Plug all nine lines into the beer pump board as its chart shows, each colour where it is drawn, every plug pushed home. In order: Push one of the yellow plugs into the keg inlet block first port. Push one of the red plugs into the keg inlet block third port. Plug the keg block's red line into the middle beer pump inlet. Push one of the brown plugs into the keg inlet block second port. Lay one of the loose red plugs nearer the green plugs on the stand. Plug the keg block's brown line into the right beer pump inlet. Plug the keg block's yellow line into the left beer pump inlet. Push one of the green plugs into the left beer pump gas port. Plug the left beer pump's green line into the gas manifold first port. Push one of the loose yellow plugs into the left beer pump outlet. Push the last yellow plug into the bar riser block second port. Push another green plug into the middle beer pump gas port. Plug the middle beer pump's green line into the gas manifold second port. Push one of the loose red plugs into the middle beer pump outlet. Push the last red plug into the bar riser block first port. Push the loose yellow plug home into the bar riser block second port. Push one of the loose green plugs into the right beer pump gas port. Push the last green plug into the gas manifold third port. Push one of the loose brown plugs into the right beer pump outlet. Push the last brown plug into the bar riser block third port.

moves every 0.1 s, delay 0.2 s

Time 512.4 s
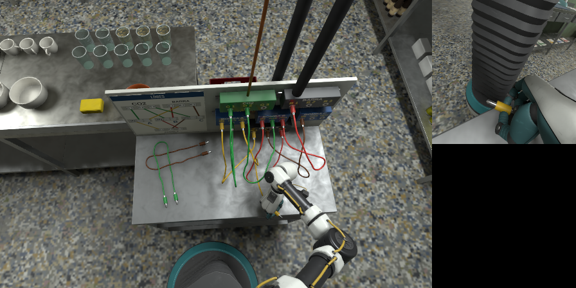C569 R560793281525593474429500430001t517535605i518558607m506543564r490540558l479540552e586716246

R501472484507496483500
R496487476511493479500t503518490i504481489m500501499r500501499l500501499
R492496480518489481500t503514493i503485492
R489498489523486485500t502510495i502488494m500501498r500501498l500501499
R487494501525481492500t502508496i502490495r500501499
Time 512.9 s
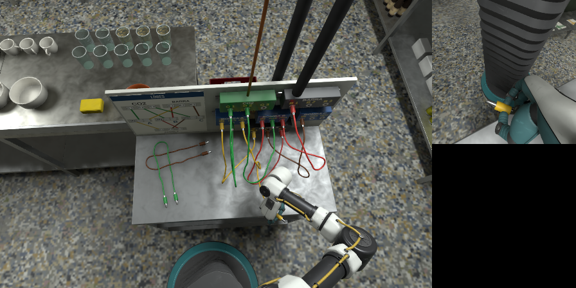C569 R562785275550586492439529426002t518535605i518559608m506545563r490542556l478542551e595704244

R486489509524477496500t502510495i502489494m501500500r500502500
R486482516522473498500t502512494i503487492m500500501r500501500
R487478519521474498500t502515492i504485490
R490473520523482496500t502517491i504483489
R495472518524494495500t502519489i504481487l501499501
